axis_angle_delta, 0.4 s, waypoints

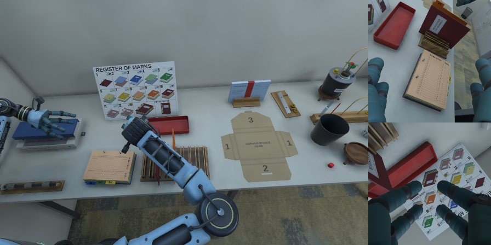R 539 -192 263, 58 30 -76, 22 84 50, 18, tips 19 -17 131, 19 17 131, -19 17 131, -19 -17 131. L 552 117 240, -1 -87 -49, -87 -24 43, 112, tips 19 66 131, 19 -66 131, -19 -66 131, -19 66 131. Base. Camera 106 -427 909, 58 6 -81, 6 -100 -3

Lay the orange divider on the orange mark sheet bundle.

right position: -2.0 -8.2 -0.7; rotation: -0.54 0.65 0.53 28.7; gripper: 1.9; thumb: 0.0 0.0 0.0; index: 0.0 0.0 0.0; middle: 0.0 0.0 0.0; ring: 0.0 -0.1 0.0
base: 0.0 0.0 0.0
